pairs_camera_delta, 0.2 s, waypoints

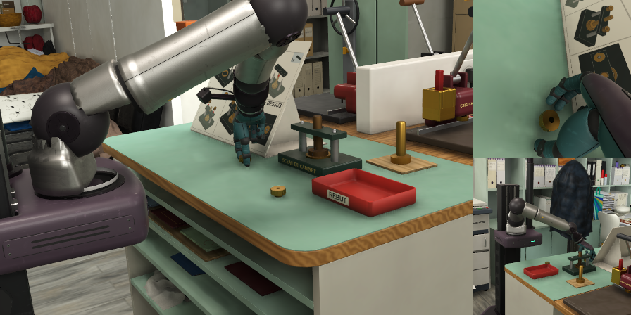R 19 -1 1378, 7 96 27, -11 -26 96, 50, tips 15 14 124, 24 79 125, 6 78 125, -10 40 59, -22 39 55. Camera 382, -7 -96 -27

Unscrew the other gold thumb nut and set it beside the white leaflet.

position x=-1 y=+0 z=+0 rotation rx=-0.1 ry=-0.5 rz=-0.1 grip=+1 thumb thumb_x=+1 thumb_y=+1 thumb_z=-1 index index_x=+0 index_y=+0 index_z=+0 middle middle_x=+1 middle_y=+1 middle_z=+0 ring ring_x=+0 ring_y=+0 ring_z=+6 little little_x=+1 little_y=+0 little_z=+3
